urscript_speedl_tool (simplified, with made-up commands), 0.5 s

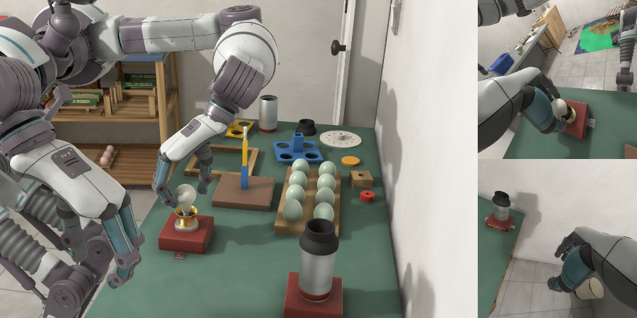R -182 426 554, 0 100 0, 86 0 -50, 56, tips 21 20 153, 30 96 155, 6 96 155. L -106 538 927, 1 100 1, 86 -2 51, 52, tips 21 -21 153, 30 -94 155, 5 -93 155. Camera 660, 0 45 89, 100 -1 0

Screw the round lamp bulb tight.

right: speedl(in_tool([-0.001, -0.001, 0.000, 0.00, 0.00, 0.00]), a=5)
right: rq_move(136)
right: set_thumb([0.000, 0.000, 0.000])
right: set_index([0.000, 0.000, 0.000])
right: set_middle([0.000, 0.000, 0.000])
left: speedl(in_tool([-0.002, 0.000, -0.002, 0.01, 0.00, -1.44]), a=5)
left: rq_move(146)
left: set_thumb([0.000, 0.000, 0.000])
left: set_index([0.000, 0.002, 0.000])
left: set_middle([0.002, -0.003, 0.000])
